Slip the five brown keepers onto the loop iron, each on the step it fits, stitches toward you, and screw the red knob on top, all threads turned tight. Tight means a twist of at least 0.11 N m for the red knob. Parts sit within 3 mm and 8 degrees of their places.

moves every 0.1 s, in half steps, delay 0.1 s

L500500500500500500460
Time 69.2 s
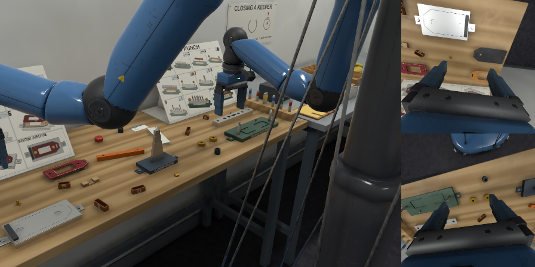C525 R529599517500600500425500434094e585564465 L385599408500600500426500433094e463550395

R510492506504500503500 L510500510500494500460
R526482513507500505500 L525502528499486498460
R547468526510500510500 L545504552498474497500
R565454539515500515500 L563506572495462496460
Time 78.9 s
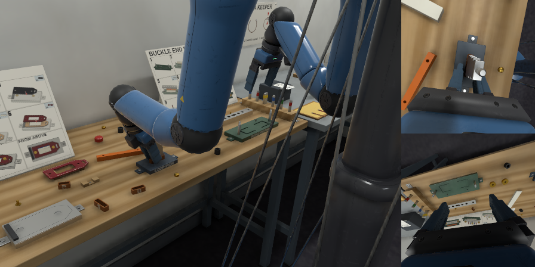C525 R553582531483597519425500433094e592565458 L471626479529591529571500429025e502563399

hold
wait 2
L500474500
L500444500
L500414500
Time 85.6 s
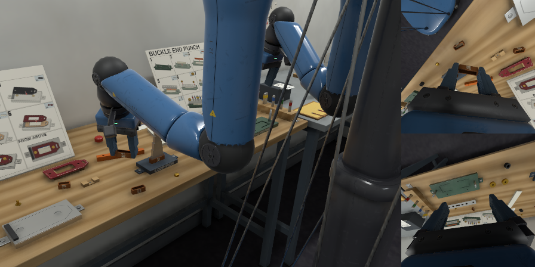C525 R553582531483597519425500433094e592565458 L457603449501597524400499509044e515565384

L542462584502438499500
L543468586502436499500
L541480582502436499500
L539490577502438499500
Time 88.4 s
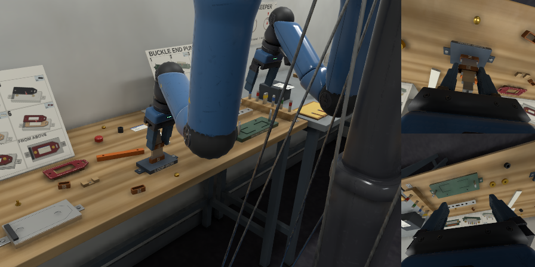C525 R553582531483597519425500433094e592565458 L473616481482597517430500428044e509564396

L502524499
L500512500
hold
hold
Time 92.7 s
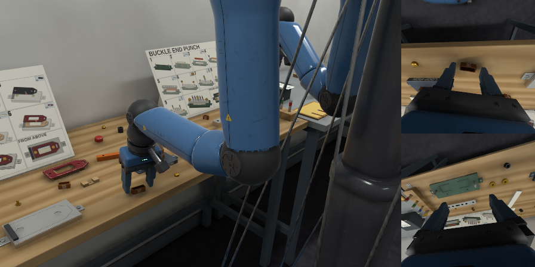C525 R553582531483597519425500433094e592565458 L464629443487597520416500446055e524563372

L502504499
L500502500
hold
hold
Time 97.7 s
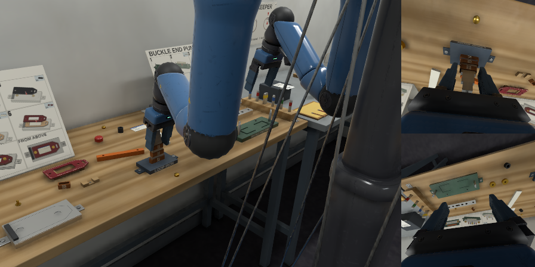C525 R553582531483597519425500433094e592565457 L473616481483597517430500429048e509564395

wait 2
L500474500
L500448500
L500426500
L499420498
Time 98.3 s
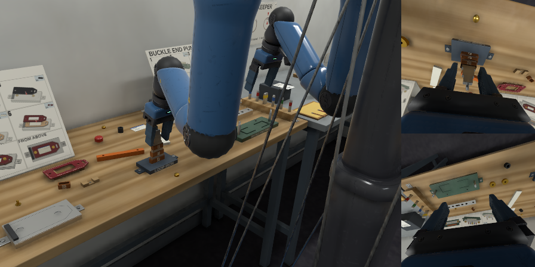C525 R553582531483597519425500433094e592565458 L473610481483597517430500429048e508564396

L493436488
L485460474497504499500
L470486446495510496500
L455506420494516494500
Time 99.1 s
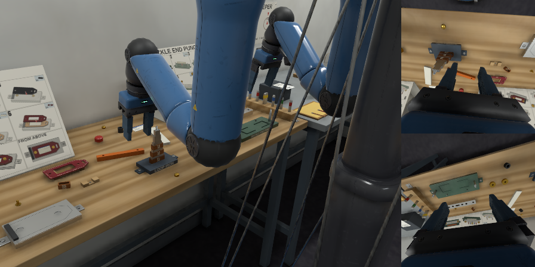C525 R553582531483597519425500433094e592565458 L460599458490598514420501440048e511565388

L442526400489520497500
L442526400489520497500
L441526398489518497500
L441526398489518497500
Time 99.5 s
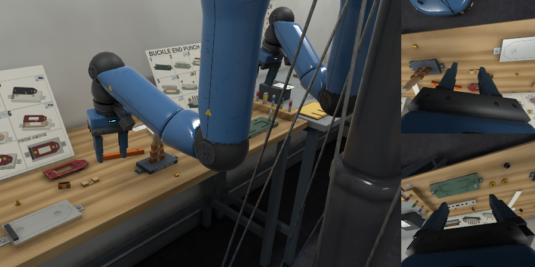C525 R553582531483597519425500433094e592565457 L448605436496599509412500453048e513565385

L442526400489520497500
L447524406489518497500
L459518427490514499500
L473512451493510499500
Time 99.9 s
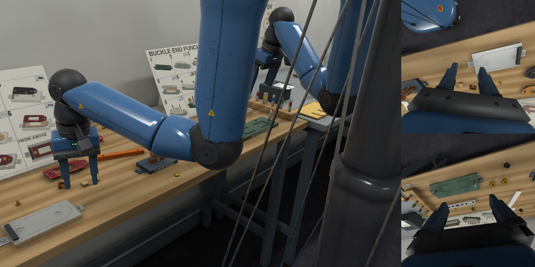C525 R553582531483597519425500433094e592565458 L436610414500600503406501466048e510565387

L485504477
L496500493498502501500
L500500500
L500500500
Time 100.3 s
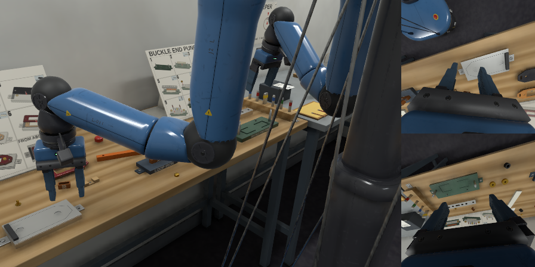C525 R553582531483597519425500433094e592565458 L432612408500600500404500471048e508565388

R500498500
R500490500e501490497 L500490500e500490500
R500476500e501476497 L500476500e500476500
R500468500e501466497 L500468500e500466500
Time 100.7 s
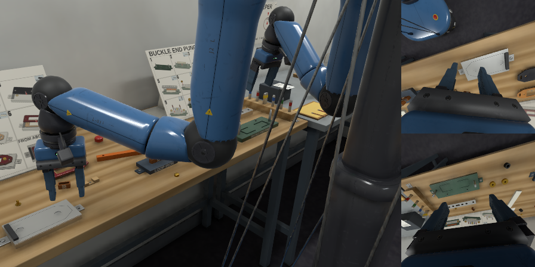C525 R553581531483597519425500433094e592564458 L432611408500600500404500471048e508564388

R502470499e501470497 L500472500e500470500
R502484499e501484497 L500484500e500484500
hold
hold
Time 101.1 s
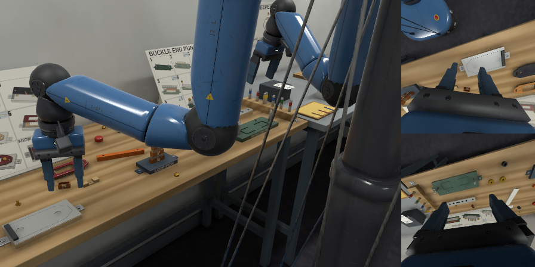C525 R553575531483597519425500433094e593558457 L432605408500600500404500471048e508558388

hold
hold
hold
B502498500
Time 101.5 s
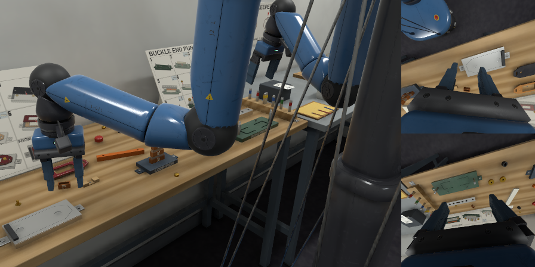C525 R553575531483597519425500433094e592558457 L432605408500600500404500471048e508558388

B508494500
B514489500
B520484500
B525479500
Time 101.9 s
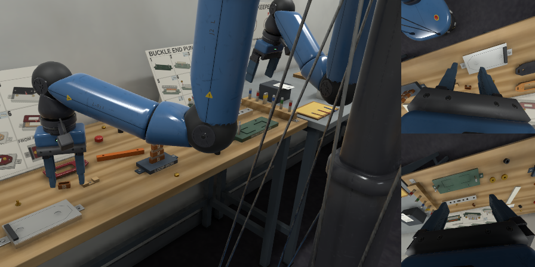C525 R553575536483597520425500433094e592558461 L431605412500600501404500471048e508558392

B530476500
B534474500
B536472500
B537470500
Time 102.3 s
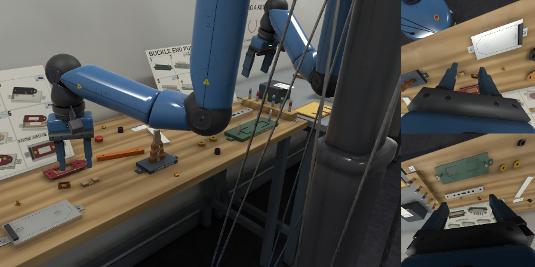C525 R552575554483597519425500433094e591558478 L430605431500600500404500471048e507558408

B537470500
B537471500
B535472500
B532474500
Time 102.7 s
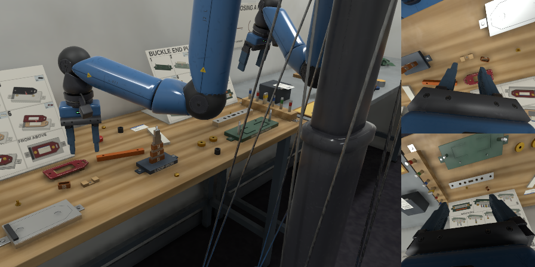C525 R551575575483597519425500433094e590558499 L429605452500600500404500471048e506558429

B528478500
B523482500
B517486500
B511491500
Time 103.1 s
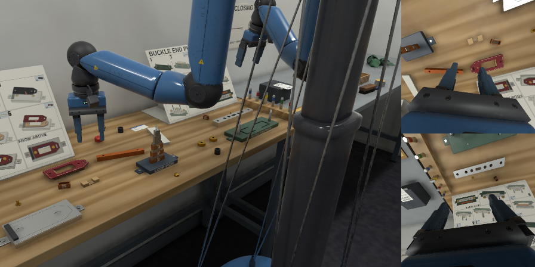C525 R550576592483597519425500433094e589558517 L428605468500600500404500471048e505558447

hold
hold
hold
hold
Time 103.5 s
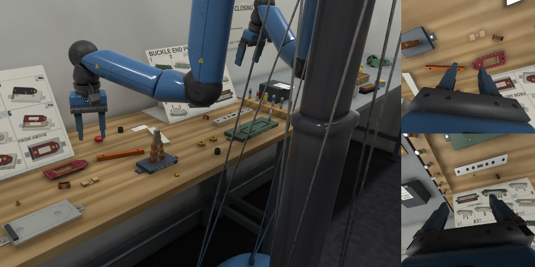C525 R550575593483597519425500433094e589558519 L428605469500600500404500471048e505558449

hold
hold
hold
hold
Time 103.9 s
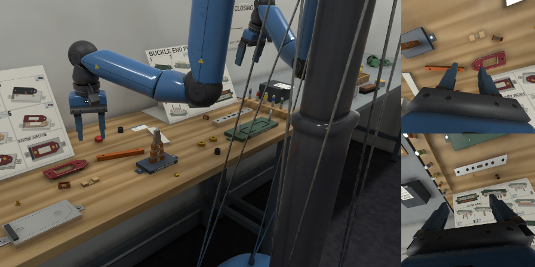C525 R550575593483597519425500433094e589558518 L428605469500600500404500471048e505558449

hold
hold
L490508483
L480518465
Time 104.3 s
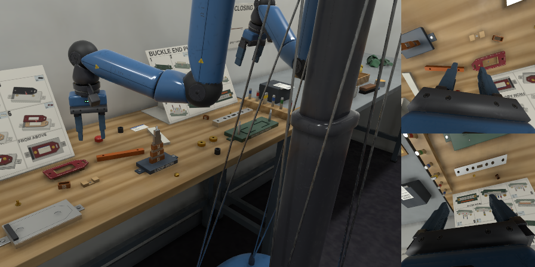C525 R550575592483597519425500433094e589558519 L428605469500600500404500471048e505558449

L470530446
L459538431
L455540424
L459538427
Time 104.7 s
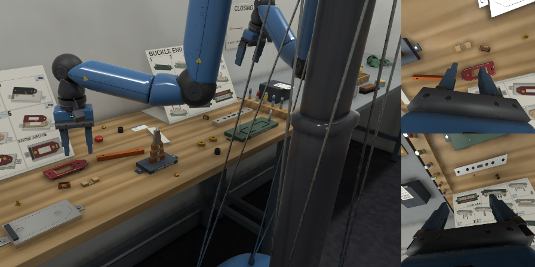C525 R550575593483597519425500433094e589558519 L421613456500600501404500471048e501558449

L468528442
L479518462498498501500
L489508481
L497502495
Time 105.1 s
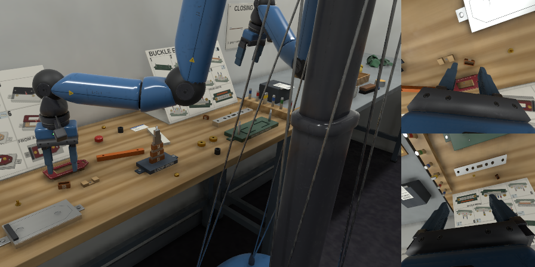C525 R550575592483597519425500433094e589558519 L415619444500600500405501470048e495557447

hold
hold
hold
hold
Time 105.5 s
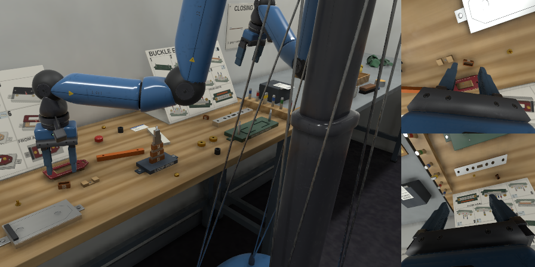C525 R550575592483597519425500433094e589558519 L414619444500600500405500470048e494557447

hold
L498520501
L499540503
L499546503
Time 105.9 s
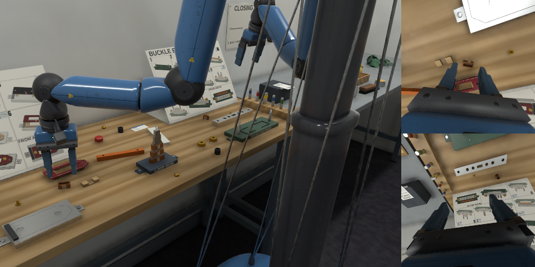C525 R550575592483597519425500433094e589558519 L414622444500600500405500470048e494557447

L498542501
L500530500
L500518500501500502479
L500510500
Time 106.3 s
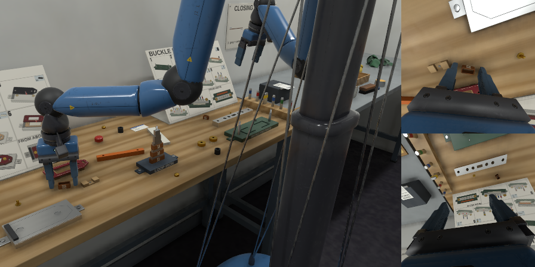C525 R550575592483597519425500433094e589558519 L414630445500600500405500470048e493557447

L502506499
hold
hold
L500500500
hold
L500500500500500500496
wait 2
L500478500
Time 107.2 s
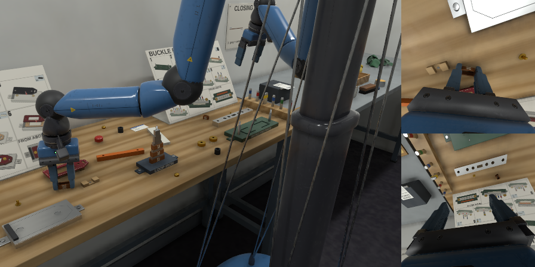C525 R550575592483597519425500433094e589558519 L414631445500600500405500470030e493557447

L506452503
L524436514500494500500
L547428526499488498500
L568430540499484498500
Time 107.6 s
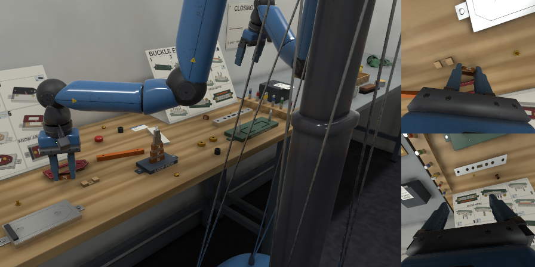C525 R550575592483597519425500433094e589558519 L416622446499600500405499468030e497557448

L579436547502482499500
L586444551502480499500
L589450553501480497500
L592454554501480497500
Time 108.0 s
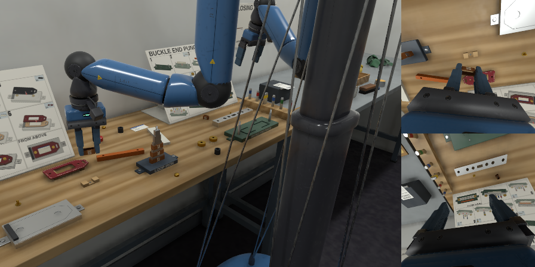C525 R550575592483597519425500434094e589558519 L433608456499600500410499456030e512558447

L592458554502478499500
L593462556502478499500
L595466555501478497500
L592476554501480497500
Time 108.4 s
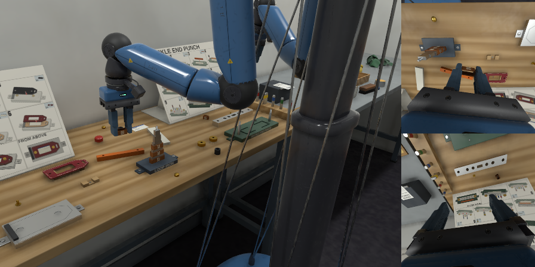C525 R550575592483597519425500433094e589558519 L455597470499600500420499440030e529555438

L585488549502480499500
L565500539502484499500
L544508526502490499500
L522506515502494499500
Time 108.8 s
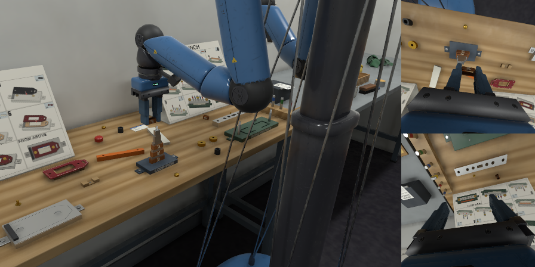C525 R550575592483597519425500433094e589558519 L470595478499600500428499431030e531553429

hold
hold
hold
hold
hold
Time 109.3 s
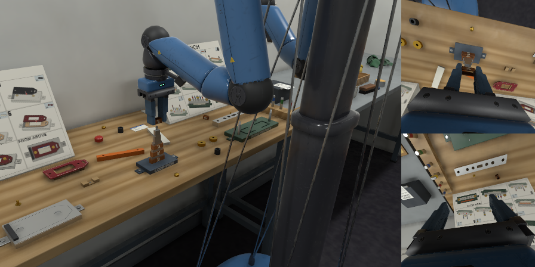C525 R550575592483597519425500433094e589558519 L473596480500600500429500429030e531553427

hold
L500508500
L500518500
L502524499
L502526499500498500500
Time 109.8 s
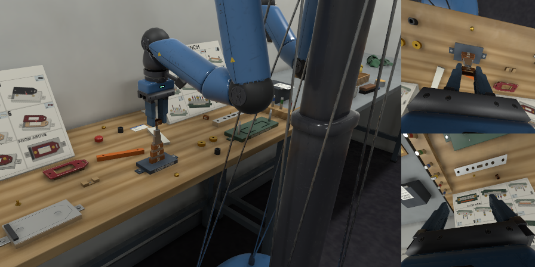C525 R550575592483597519425500433094e589558519 L473598480500600500429500429030e531553427

L500528500
L500532500500500500500
L500534500
L500530500
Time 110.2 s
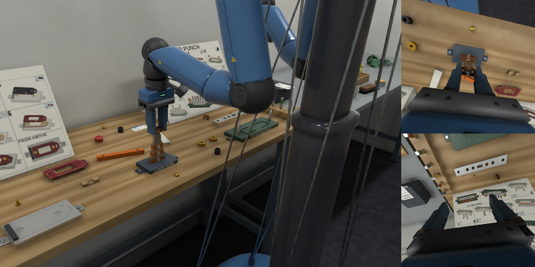C525 R550575592483597519425500433094e589558519 L473604480500600500430500429030e531552426

L500526500
L500522500
L502512499
hold
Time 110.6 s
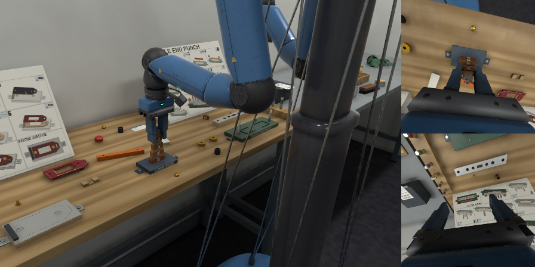C525 R550575592483597519425500433094e589558519 L473610480500600500430500429030e532552426

hold
L500500500500500500511
hold
hold
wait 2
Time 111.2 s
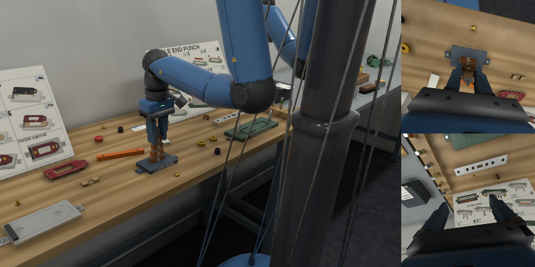C525 R550575592483597519425500433094e589558519 L473611480500600500430500429034e532552426

hold
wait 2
L500472500
L500446500500500500489
L501438502
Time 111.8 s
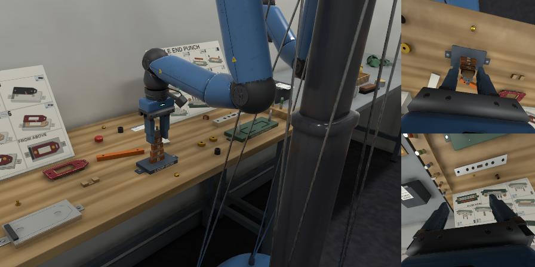C525 R550575592483597519425500433094e589558519 L473609480500600500430500429041e532552426

L505444509
L515464535499496498500
L527488565499490498500
L538506589499486498500
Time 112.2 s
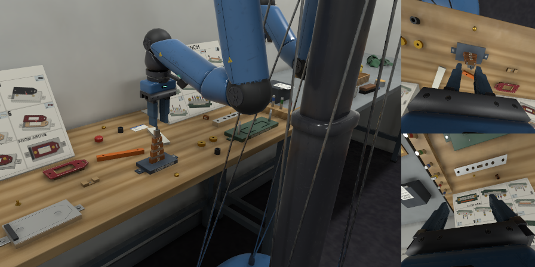C525 R550575592483597519425500433094e589558519 L475597484500600500431500428030e528553426

L545516605499486498500
L547520613499486498500
L548522615501484497500
L548524615501484497500
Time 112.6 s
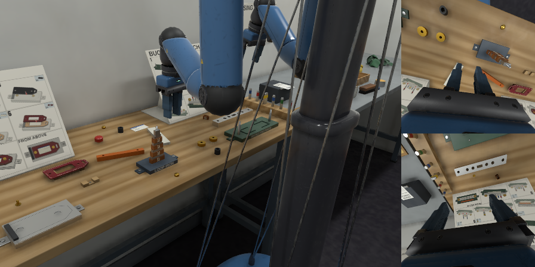C525 R550575592483597519425500433094e589558519 L484600506500600499439499421030e514557434

L547524613502484499500
L546524614502484499500
L544526615502484499500
L543528613502484499500
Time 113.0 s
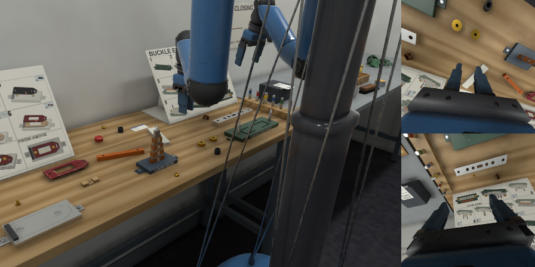C525 R550575592483597519425500433094e589558519 L494605531501600499449499414030e507558454

L543530613503484501500
L542530612503484501500
L542528607502484499500
L537528599502486499500
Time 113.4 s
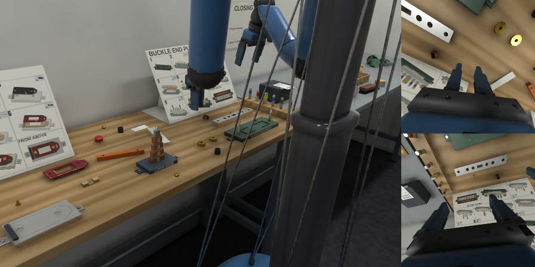C525 R550575592483597519425500434094e589558519 L503612555500600499460499409030e507554476

L533526587503488501500
L526520568503490501500
L517514550503492501500
L508508527
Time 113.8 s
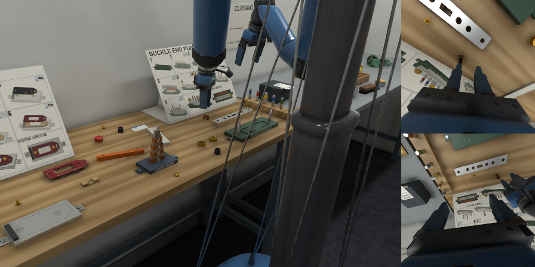C525 R550575593483597519425500434094e589558519 L510617574500600499468499405030e509544496

L502502508502500499500
hold
hold
L500500500
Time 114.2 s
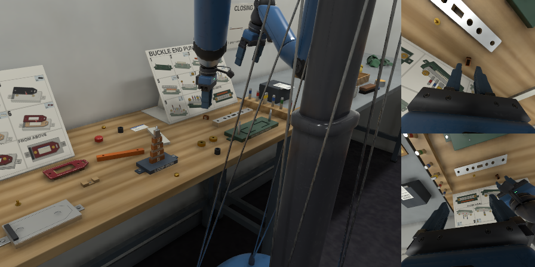C525 R550575592483597519425500433094e589558519 L511618578500600500470500405030e509542500

hold
hold
hold
hold
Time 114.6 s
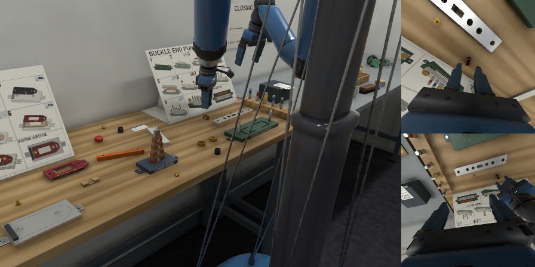C525 R550575593483597519425500433094e589558519 L511618578500600500470500405030e509542500

L502520499500502500500
L502542499
L500548500500502500500
L500540500
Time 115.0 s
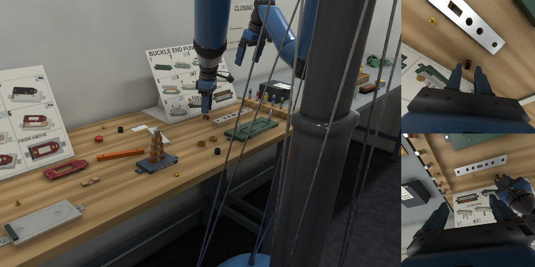C525 R550575592483597519425500433094e589558519 L511624578500600500469500405030e510541502

L500530500
L500518500502502499481
L500510500
L500506500500500500500
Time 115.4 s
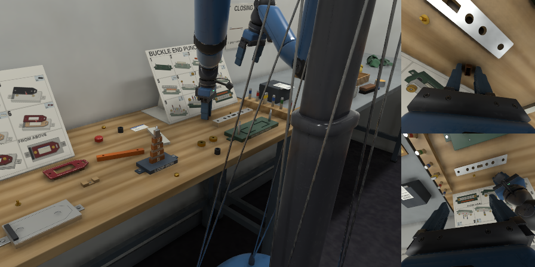C525 R550575593483597519425500433094e589558519 L511630578500600500467500405030e510538505

hold
hold
hold
hold
L500500500500500500496
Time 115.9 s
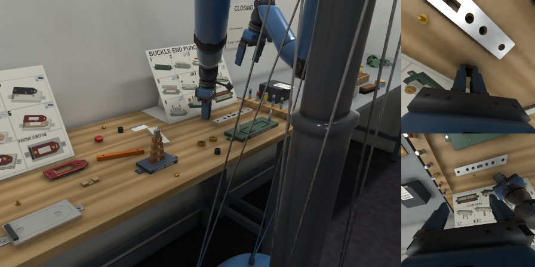C525 R550575593483597519425500433094e589558519 L511631578500600500468500405015e510537506

hold
hold
L500476500
L500452496
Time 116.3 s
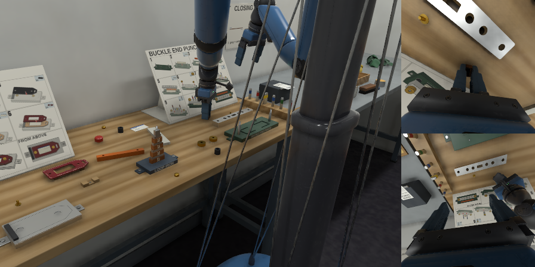C525 R550575592483597519425500433094e589558519 L511630578500600500468500405014e510537506

L496444484500496500500
L491444471500490500500
L484446454500486500500
L477452439498482501500
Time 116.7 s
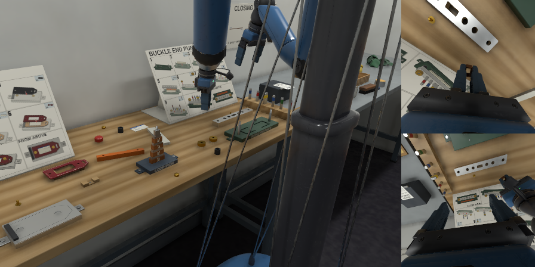C525 R550575593483597519425500433094e589558519 L510618574500600501472501404014e509544496

L472458426498476501500
L467460413497472499500
L463464401499468498500
L459466394500466500500
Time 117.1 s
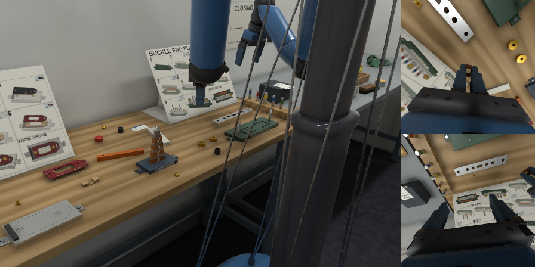C525 R550575593483597519425500433094e589558519 L504608557500600501490501400014e507553479

L457472387498466501500
L456478385497464499500
L457480387497464499500
L457480387498464501500
